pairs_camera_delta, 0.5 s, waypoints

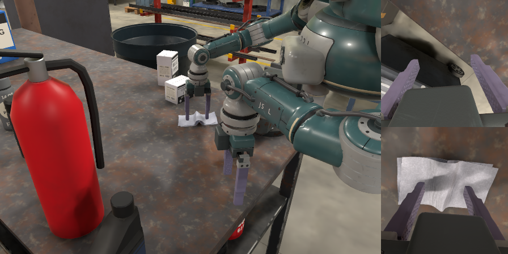R 24 -40 1101, -1 85 52, -99 6 -12, 60. L 88 117 627, -1 85 53, -13 -52 84, 80. Camera 1440, 1 -85 -53

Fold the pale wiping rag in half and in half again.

R: position x=-1 y=-5 z=-3 rotation rx=+0.1 ry=-0.2 rz=-0.5 grip=+9 | L: position x=+0 y=+0 z=+0
